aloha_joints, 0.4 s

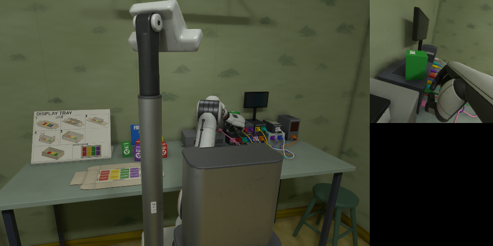R joints 25 38 67 -68 53 92, 768 -462 921, 41 -22 -89, -9 -98 19, 0, tips 24 52 153, 26 80 158, 9 64 89, -14 61 79, -31 59 72. Torso joints 344. Base. Camera -557 189 1391, 94 -22 -27, -22 -98 1
[0.433, 0.670, 1.164, -1.183, 0.934, 1.602, 0.00, 0.024, 0.052, 0.153, 0.026, 0.080, 0.158, 0.009, 0.064, 0.089, -0.014, 0.061, 0.079, -0.031, 0.059, 0.072, 0.344, 0.000, 0.000, 0.000]

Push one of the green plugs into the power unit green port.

[0.437, 0.652, 1.191, -1.179, 0.905, 1.599, 0.00, 0.030, 0.076, 0.139, 0.031, 0.056, 0.142, 0.009, 0.064, 0.089, -0.014, 0.061, 0.079, -0.031, 0.060, 0.072, 0.344, 0.000, 0.000, 0.000]
